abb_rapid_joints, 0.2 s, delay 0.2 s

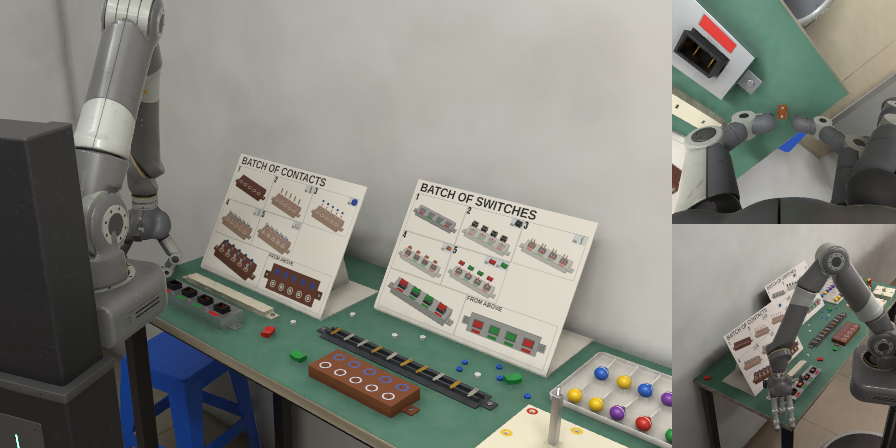R joints -1 29 23 128 -27 31 -80, 439 168 21, -2 4 -100, -36 93 4, 19, tips 0 -23 158, 30 124 158, 0 20 159, -30 120 161. Torso joints 725. Base. Camera -922 -872 760, 87 36 -35, 38 -93 -1
MoveAbsJ [-1.4,29.2,23.2,127.6,-27.2,30.9,-79.5], vmax, fine, tool0;
g_MoveTo 19.2;
Set_thumb [0.0,-22.8,157.7];
Set_index [30.3,123.5,157.9];
Set_middle [0.0,19.7,159.3];
Set_ring [-30.3,120.0,161.1];
Set_torso [725.3];
Set_base [0.0,0.0,0.0];

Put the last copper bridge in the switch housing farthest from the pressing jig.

MoveAbsJ [-2.7,31.1,21.7,127.6,-28.0,28.5,-77.6], vmax, fine, tool0;
g_MoveTo 16.5;
Set_thumb [0.0,-21.5,157.9];
Set_index [30.3,123.2,157.8];
Set_middle [0.0,18.4,159.2];
Set_ring [-30.3,123.6,158.0];
